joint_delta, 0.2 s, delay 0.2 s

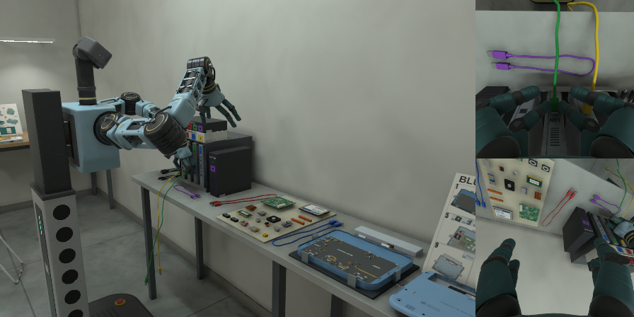R joints 134 88 -94 119 104 -93 -75, 417 -337 1137, 50 18 -85, -34 94 0, 112, tips 19 -66 131, 19 66 131, -19 66 131, -19 -66 131. L joints 100 18 -111 97 87 -69 -10, 473 19 846, 19 0 -98, 1 100 0, 37, tips 19 26 111, 19 -26 111, -19 -12 130, -19 12 130. Torso joints 633. Base. Camera -383 -1441 1324, 60 76 -24, 78 -62 -1

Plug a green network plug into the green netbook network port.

R501501501502501499501500t500500500i500500500m500500500r500500500 L501500500498498501500499t500500500i500500500m500488499r500512499 B500500500
